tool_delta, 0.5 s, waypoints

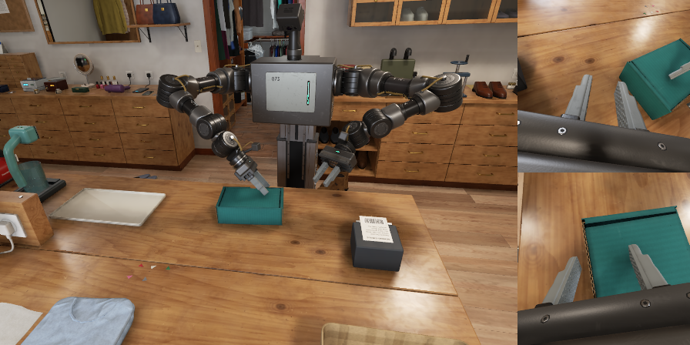R 4 565 968, 65 73 -23, -10 -21 -97, 62. L 186 497 891, -63 50 -60, -69 0 72, 30. Base. Camera 638, -2 46 89, 100 3 0

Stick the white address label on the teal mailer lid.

R486529426509481504453 L489443487516523422500 B500500500
